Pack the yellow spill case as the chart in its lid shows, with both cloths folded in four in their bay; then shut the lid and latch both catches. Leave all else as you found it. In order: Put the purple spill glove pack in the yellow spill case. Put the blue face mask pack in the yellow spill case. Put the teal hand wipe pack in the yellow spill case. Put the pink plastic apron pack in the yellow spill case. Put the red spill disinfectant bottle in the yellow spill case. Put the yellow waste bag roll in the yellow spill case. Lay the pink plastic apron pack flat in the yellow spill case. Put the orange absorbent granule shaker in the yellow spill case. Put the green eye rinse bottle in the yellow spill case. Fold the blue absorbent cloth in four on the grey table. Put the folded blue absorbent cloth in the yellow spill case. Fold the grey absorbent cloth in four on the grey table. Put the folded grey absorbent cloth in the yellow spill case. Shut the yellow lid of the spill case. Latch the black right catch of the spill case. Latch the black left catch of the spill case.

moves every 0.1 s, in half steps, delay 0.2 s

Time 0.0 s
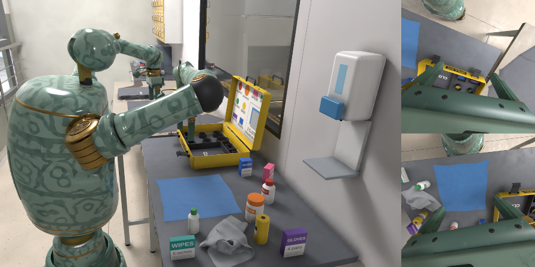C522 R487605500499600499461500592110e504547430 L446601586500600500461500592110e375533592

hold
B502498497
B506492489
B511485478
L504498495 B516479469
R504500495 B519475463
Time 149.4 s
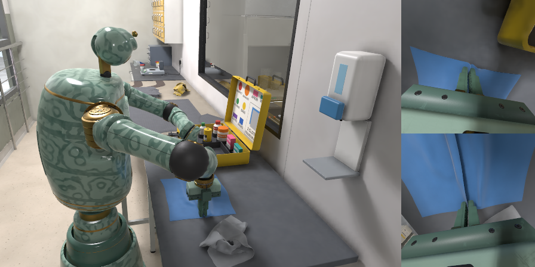C522 R505666463500600499596500526005e495579400 L491665523500600500596500526005e465613590

R501504498
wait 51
R499500497 L499502502
R499498497 L499500502
R500490500 L499492502500500500495
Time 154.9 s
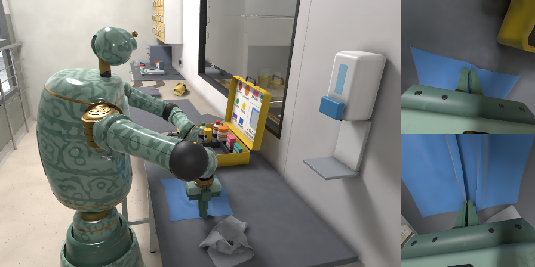C522 R505666463500600500596500526003e495579400 L491665523500600500596500526005e465613590

R500482500 L499484502
R498478499 L498478499
R498474499 L498474499
R499472502 L501470498
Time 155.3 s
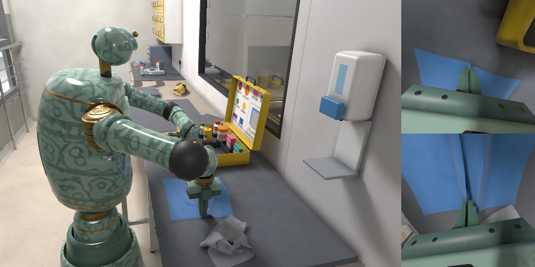C522 R505664463500600500596500526003e495578399 L491664523500600500596500526002e465611591

R499470502 L500470500
R500468500 L500468500
R498466499 L500466500
R497462501 L500462500
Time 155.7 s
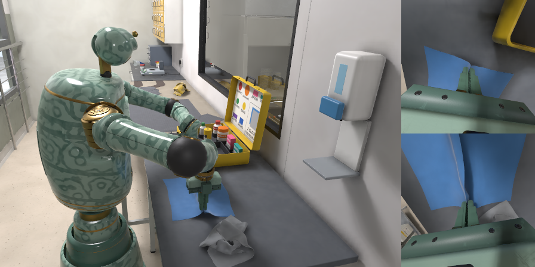C522 R505659463500600500596500526003e494575398 L491658523500600500596500526002e467607591

R500460500 L498460499
R500458500 L498458499e506472500
R498456499 L500456500e507472499
R498456499 L500454500
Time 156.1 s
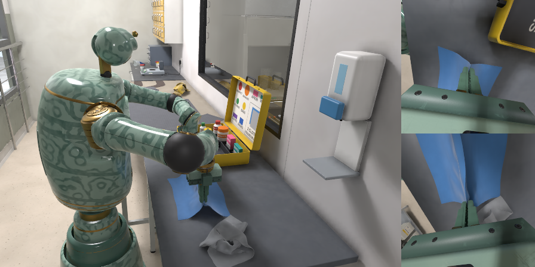C522 R505650463500600500596500526003e492571396 L491650523500600500596500526002e469600592

R500458500 L500456500
R499456502 L500456500
R499456502 L500456500
R498462499 L500460500
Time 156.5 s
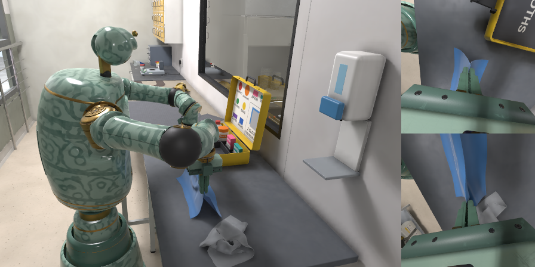C522 R505641463500600500596500526003e490567395 L491640523500600500596500526002e471593592

R498468499 L500468500
R500476500 L500478500
R500486500 L500486500499498502500
R500494500 L500494500
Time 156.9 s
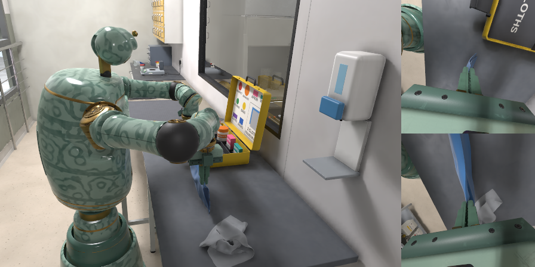C522 R505633463500600500596500526003e489564394 L491632523500600500597500526002e472586592

L498496499500500500500
hold
R498498499
hold
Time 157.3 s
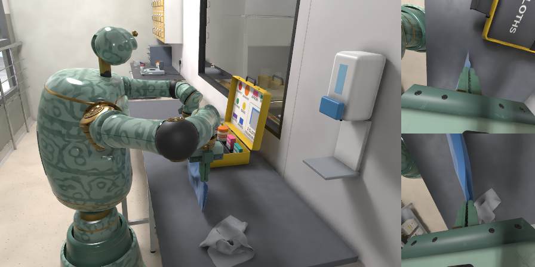C522 R505631463500600499596500526003e489563394 L491630523500600500596500527002e472584592

hold
hold
hold
hold
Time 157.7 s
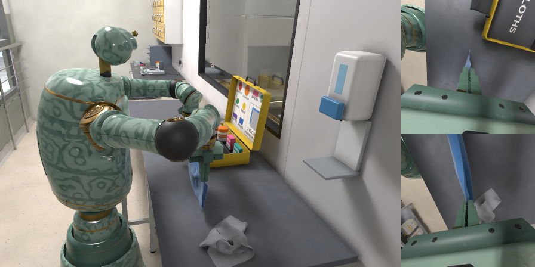C522 R505631463500600499596500526003e489563394 L491630523500600500596500527002e472584592

hold
hold
hold
hold
